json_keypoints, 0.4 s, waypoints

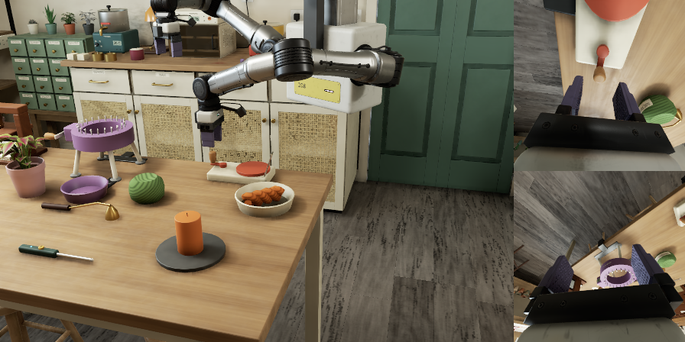R 373 -457 351, 0 0 -100, 0 100 0, 94. L 465 -106 122, 0 0 -100, 87 50 0, 50. Base. Camera 1369 1129 656, -61 -69 -39, -74 67 -3
{"right": {"points": [372.7, -457.1, 470.9, 372.7, -514.2, 350.9, 372.7, -400.2, 350.9]}, "left": {"points": [464.5, -106.5, 241.7, 494.8, -88.8, 121.7, 434.3, -123.4, 121.6]}, "base": [0.0, 0.0, 0.000]}

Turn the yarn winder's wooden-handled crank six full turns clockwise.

{"right": {"points": [372.7, -457.3, 471.0, 372.8, -514.2, 351.0, 372.7, -400.2, 351.0]}, "left": {"points": [466.2, -107.2, 212.7, 496.4, -89.6, 92.8, 436.0, -124.3, 92.6]}, "base": [-0.1, 0.2, 0.000]}
